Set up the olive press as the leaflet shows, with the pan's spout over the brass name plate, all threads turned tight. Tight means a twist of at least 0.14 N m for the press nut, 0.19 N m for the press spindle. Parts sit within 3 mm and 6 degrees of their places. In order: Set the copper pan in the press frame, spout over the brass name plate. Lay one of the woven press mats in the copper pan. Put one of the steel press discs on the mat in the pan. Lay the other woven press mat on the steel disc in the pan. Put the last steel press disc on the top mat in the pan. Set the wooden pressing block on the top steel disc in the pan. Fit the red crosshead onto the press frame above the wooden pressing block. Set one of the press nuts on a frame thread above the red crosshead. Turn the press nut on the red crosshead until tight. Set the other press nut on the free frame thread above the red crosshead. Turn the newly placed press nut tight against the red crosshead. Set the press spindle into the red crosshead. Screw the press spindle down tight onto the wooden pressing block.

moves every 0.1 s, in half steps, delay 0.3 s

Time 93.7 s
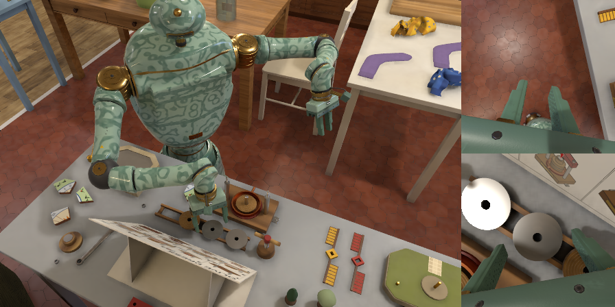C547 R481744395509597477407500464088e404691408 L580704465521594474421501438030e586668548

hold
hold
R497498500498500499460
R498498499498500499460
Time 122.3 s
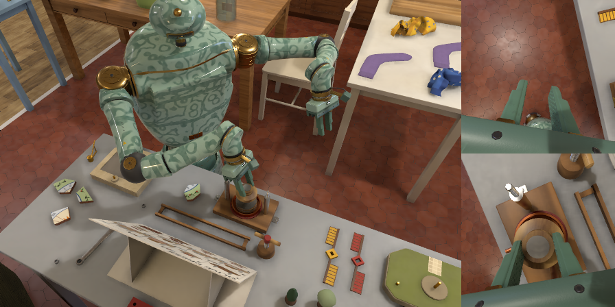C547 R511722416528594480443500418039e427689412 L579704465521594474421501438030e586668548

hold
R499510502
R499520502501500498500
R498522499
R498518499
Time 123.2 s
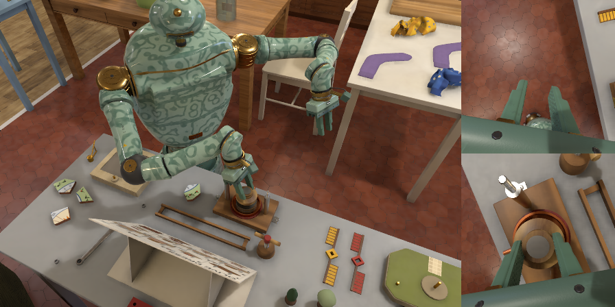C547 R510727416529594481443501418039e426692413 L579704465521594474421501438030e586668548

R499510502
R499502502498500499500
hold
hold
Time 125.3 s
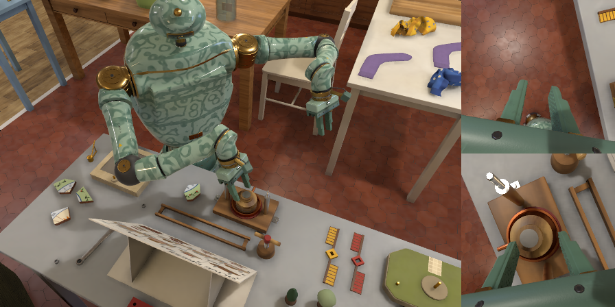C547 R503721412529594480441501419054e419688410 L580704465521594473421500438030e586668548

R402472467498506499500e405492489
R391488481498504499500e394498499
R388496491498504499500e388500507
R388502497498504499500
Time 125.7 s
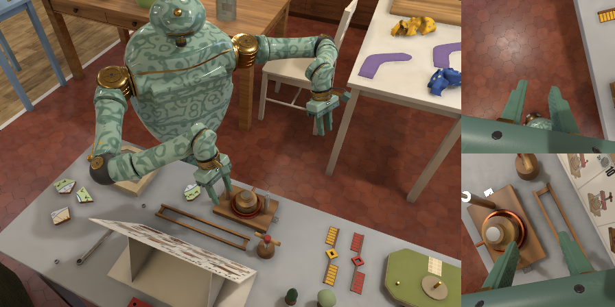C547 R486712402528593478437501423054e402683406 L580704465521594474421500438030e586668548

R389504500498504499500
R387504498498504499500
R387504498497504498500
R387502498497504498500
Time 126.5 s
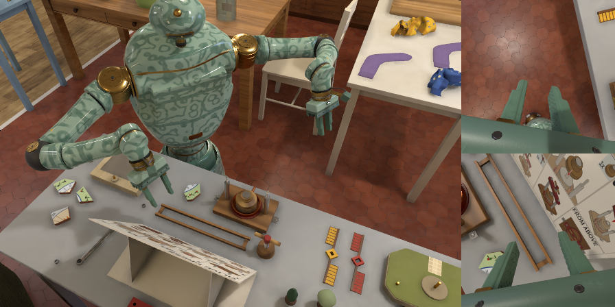C547 R442713401530591473433500426054e358681418 L579704465521594473421500438030e586668548

R398516461494498495500
R407520450492488491500
R415522439488480486500
R426526429485478483500
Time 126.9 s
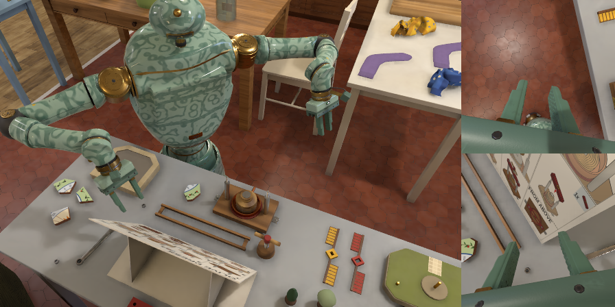C547 R416716395533589470432500427054e333663442 L579704465521594473421500438030e586668548

R433528420485480481500
R438530416486480482500
R445532414488480483500
R459536412488480483500
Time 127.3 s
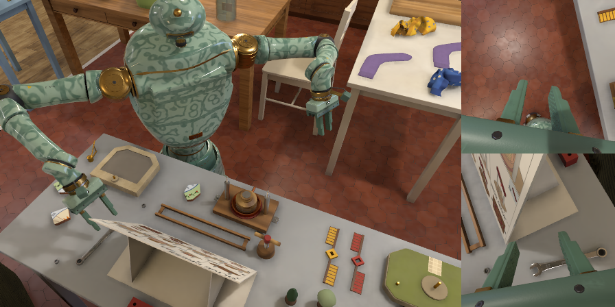C547 R402720383546583468442501418054e329655451 L579704465521594473421500438030e586668548

R479536410491480483500
R512536413
R547536417498496496500
R570532430
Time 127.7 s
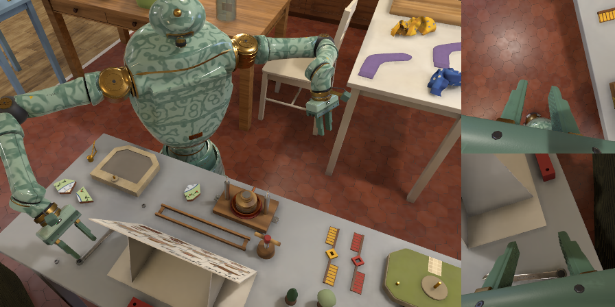C547 R391727364561573469455500411054e331662446 L579704465521594473421500438030e586668548

R580528443e562544437
R584524454499500502500
R582518463
R570514476
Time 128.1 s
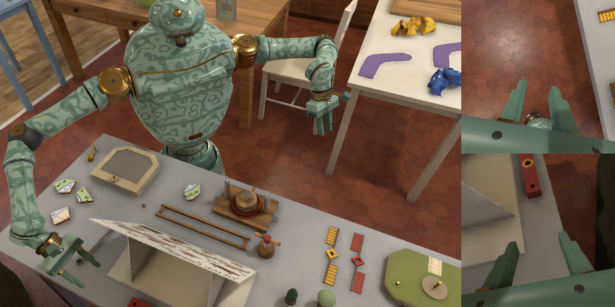C547 R401736346564571471458501409054e344678429 L579704465521594474421501438030e586668548

R554508483
R529502492
hold
hold
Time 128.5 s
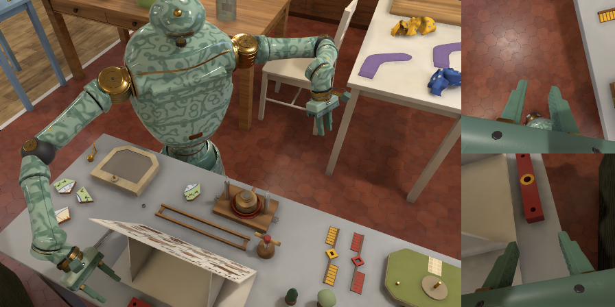C547 R414739340564571471458500409054e353682422 L580704465521594474421501438030e586668548

hold
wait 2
R519508492500498500490
R539516482500498497500
R551520477500498497500
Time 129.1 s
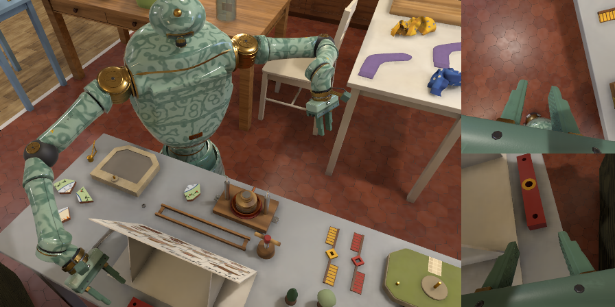C547 R417739339564571470458500409054e355683421 L579704465521594474421501438030e586668548

R551520477
R545520482
R534520486
R524518488
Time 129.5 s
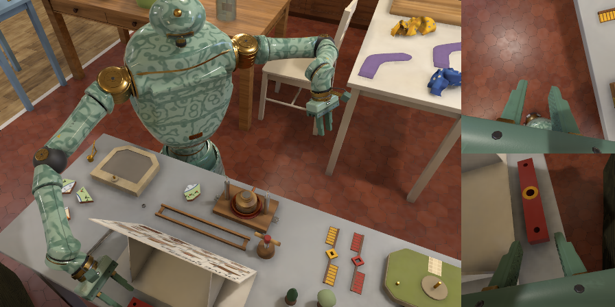C547 R426743335565570472459501409044e365687416 L579704465521594474421501438030e586668548

R520514490
R514508495
R506502499500498500500
hold
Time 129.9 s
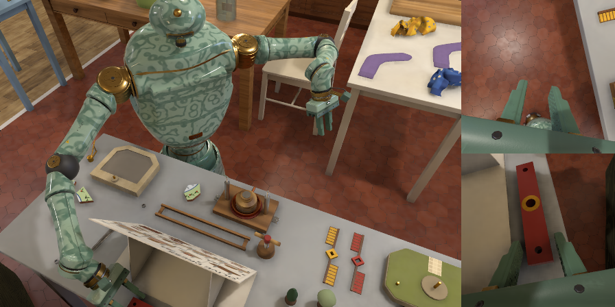C547 R432747332565570472459501409044e371690414 L579704465521594474421501438030e586668548

hold
hold
hold
hold
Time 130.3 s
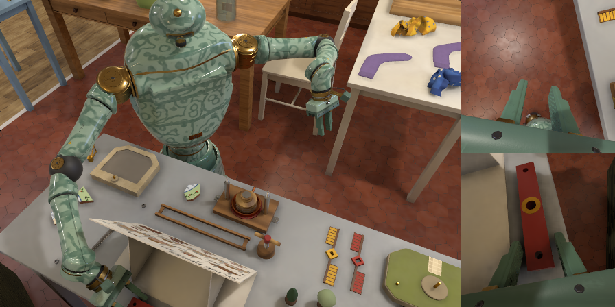C547 R433747332566570472460501408044e374691413 L579704465521594474421501438030e586668548

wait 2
R499498502500500500460
R499498502500500500460
R500498500500500500468
hold
R499488502
R495470504
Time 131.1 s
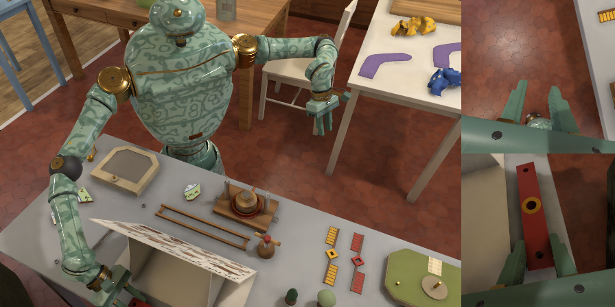C547 R433747332566570472460501408032e373690413 L579704465521594474421501438030e586668548

R484452508
R473440512e453468512
R466444514
R469454514
R480468510
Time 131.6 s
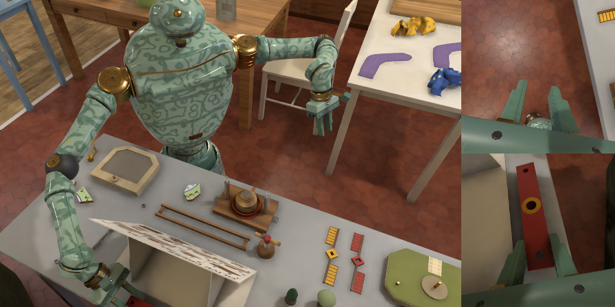C547 R431743332564572473460501408032e370688413 L580704464521594474421501438030e586668548

hold
R499490502
hold
R499492502496502495500
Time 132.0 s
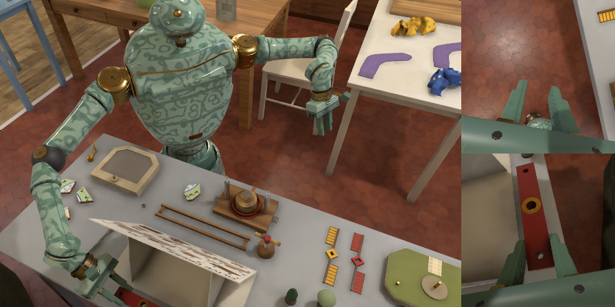C547 R425735335564572473460501408032e362683416 L579704465521594474421501438030e586668548

hold
hold
R500494503498498496500
hold
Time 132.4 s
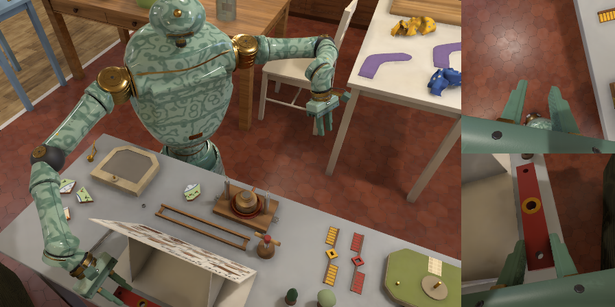C547 R425735335565571472460501409032e362683416 L579704465521594474421501438030e586668548

R499494502498500496500
hold
hold
R502494501498500496500
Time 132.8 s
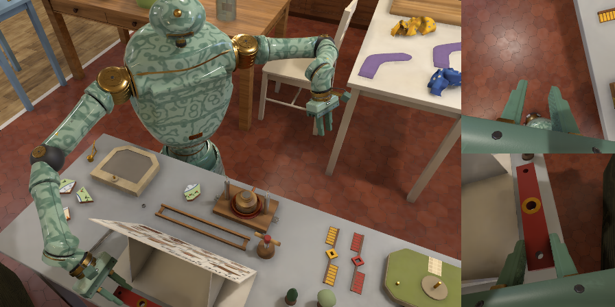C547 R425735335565570472460501408032e362683416 L579704465521594474421501438030e586668548

R502492501
hold
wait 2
R480478510
R459462516
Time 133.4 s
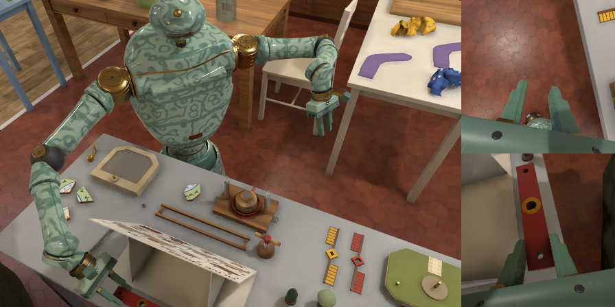C547 R425734335565570472460501408032e362683416 L579704465521594474421501438030e586668548

R438442520
R430428524
R430410524
R440400525
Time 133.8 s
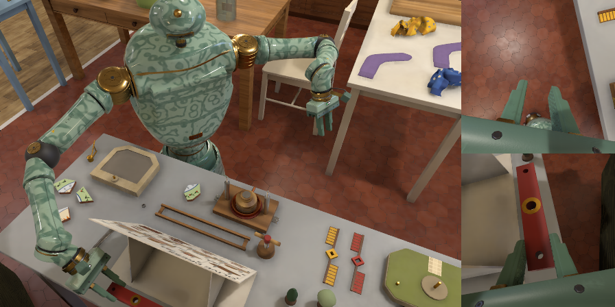C547 R419730337565570472460501408032e358681418 L579704465521594474421501438030e586668548

R455392518
R466388514
R480384510
R491380511e496470502
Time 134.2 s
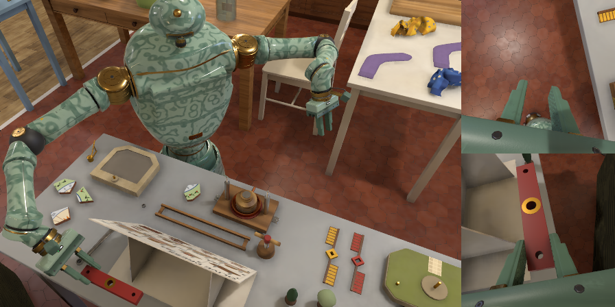C547 R406712342565571472460500408032e347674425 L579704465521594474421501438030e586668548

R505380516e501468496
R518388526e499474502
R540410546498500493500e492482507
R560434562e486484512
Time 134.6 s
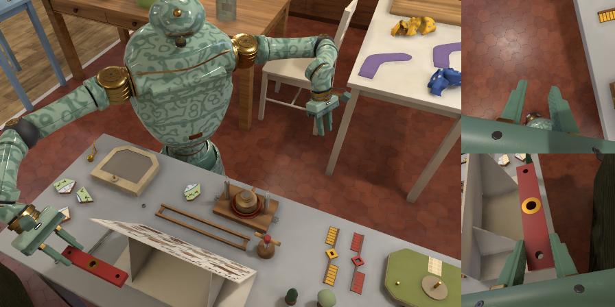C547 R402689344565571472460500408032e345667427 L579704465521594474421501438030e586668548

R573464575499500494500
R581484578
R583496580
R583502580
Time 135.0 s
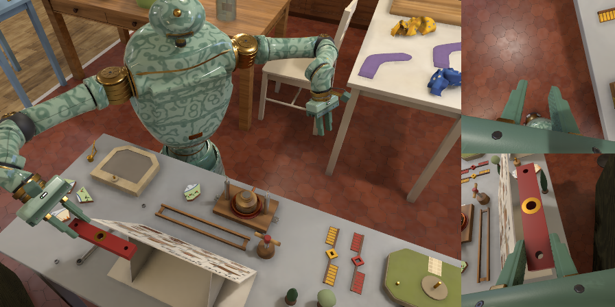C547 R412674354565570471459500409032e343663428 L579704465521594474421501438030e586668548

R582510577
R582514577
R583520575
R585522574
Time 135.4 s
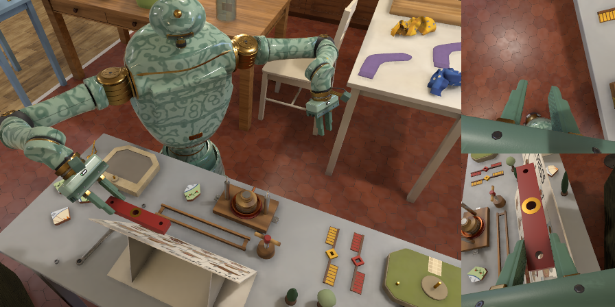C547 R429675371565570471459500409032e342663430 L579704465521594474421501438030e586668548

R583526572
R583526572500500497500
R583526572
R583526572
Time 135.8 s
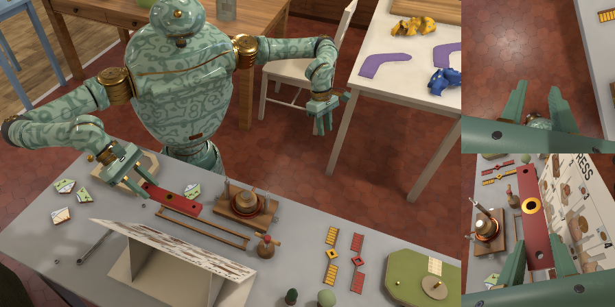C547 R450681387565570471458501409032e348664424 L579704465521594474421501438030e586668548

R580528573e573504458
R580528573e583504458
R580528573
R580532573
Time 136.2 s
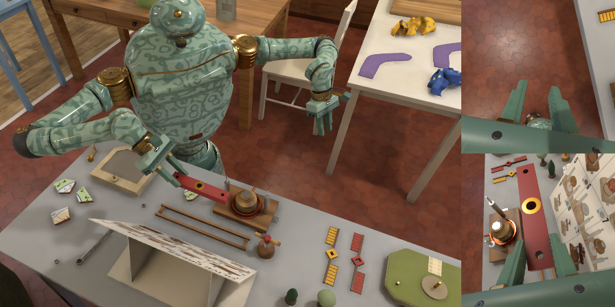C547 R467688402565570470457501410032e361665414 L580704465521594474421501438030e586668548

R579536571
R575538573
R567540570
R561540565
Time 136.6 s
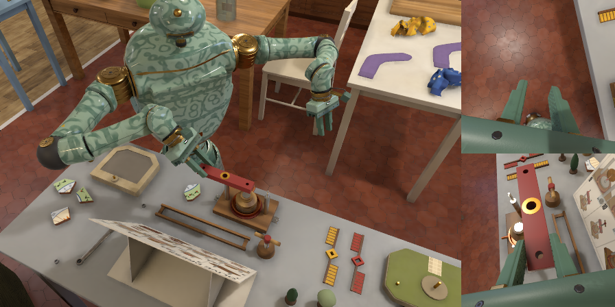C547 R482695415565570470458501409032e377667407 L580704465521594474421501438030e586668548

R546532551498500496500
R530520536
R512508517
hold
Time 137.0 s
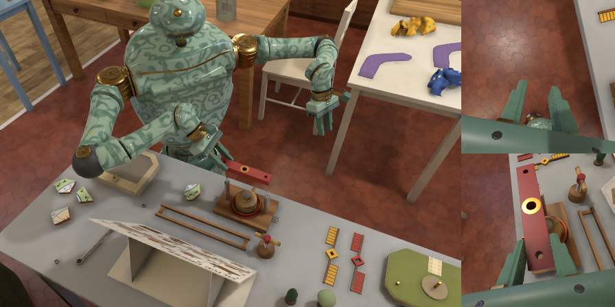C547 R498705430565570471458501409032e404673404 L580704465521594474421501438030e586668548

R499494502
hold
R500494497
R494498478
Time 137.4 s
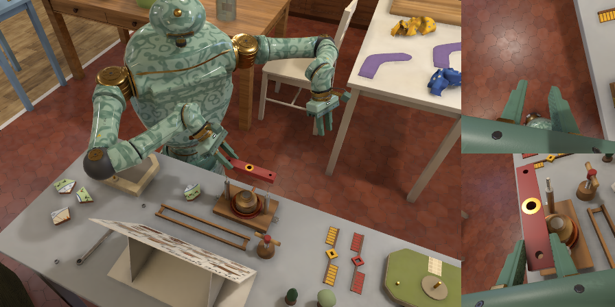C547 R499707432565570471458502409032e406675404 L580704465521594474421501438030e586668548

R489504459498500496500
R489506456
R491508463
R496508479
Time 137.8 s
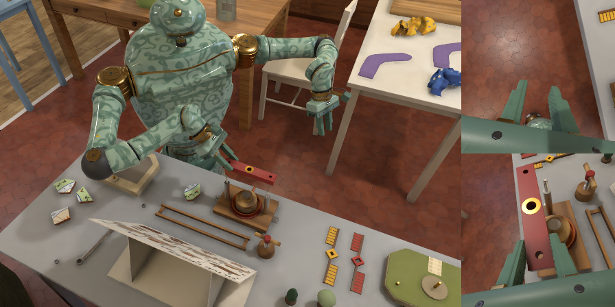C547 R499708428566570471458502409032e402676404 L580704465521594474421500438030e586668548

R496510495498500496500
R499512502
R499510502
R499504502
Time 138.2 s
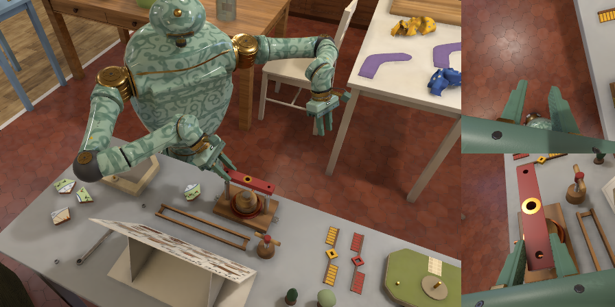C547 R498711422566569471458502409032e398678405 L580704465521594474421500438030e586668548

hold
hold
hold
R499508502
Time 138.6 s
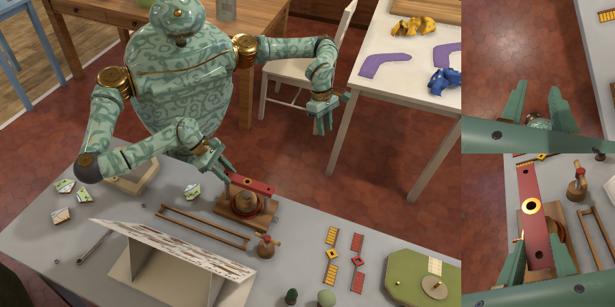C547 R498713422566569471458502409032e398680405 L580704465521594474421501438030e586668548

R499522502
R499526502
R499516502
R500506503
hold
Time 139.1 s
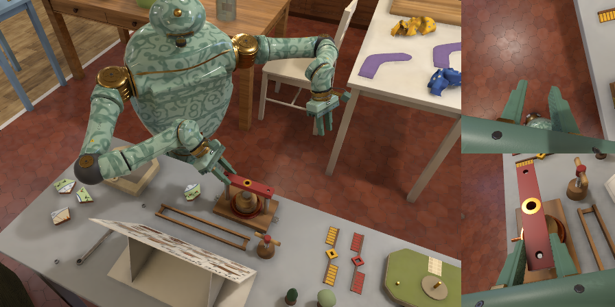C547 R498717422566569471458502409032e397683406 L580704465521594474421501438030e586668548

R499496502
hold
R499498502500500500514
hold
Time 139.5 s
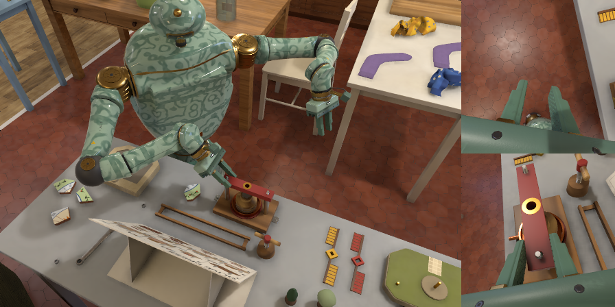C547 R498719422566569471458502409032e397684406 L580704465521594474421501438030e586668548

hold
hold
hold
hold
hold
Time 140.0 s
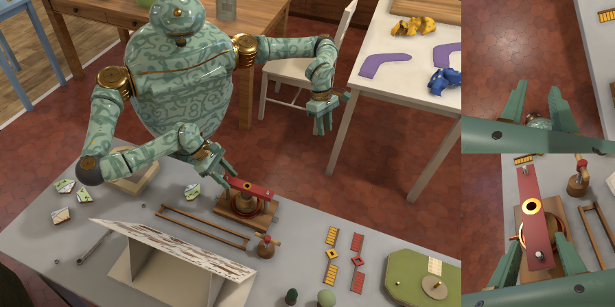C547 R498718422566569471458501409046e397684406 L580704465521594474421501438030e586668548

R500500500
R500502500
hold
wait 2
R493474502e499476494
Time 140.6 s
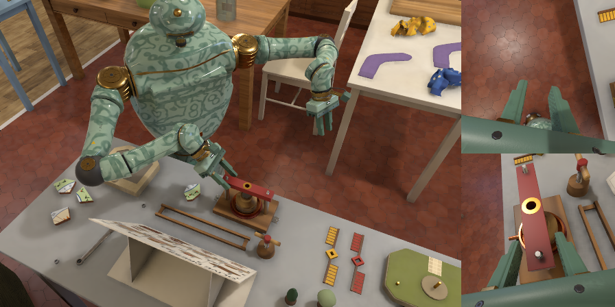C547 R498719422566569471458502409046e397685406 L579704465521594474421501438030e586668548

R486450502e493456489
R466436489502502504500e472444491
R445434473504504508500
R426440458506504512500
R417450448507506513500
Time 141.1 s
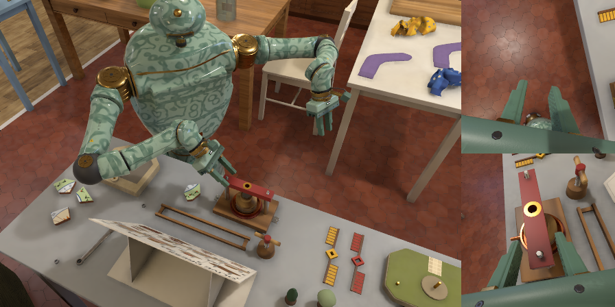C547 R496714423566569471458502409046e396680405 L580704465521594474421500438030e586668548

R408464446509506515500
R401476448509506517500
R395494456509506517500
R391510464508508516500
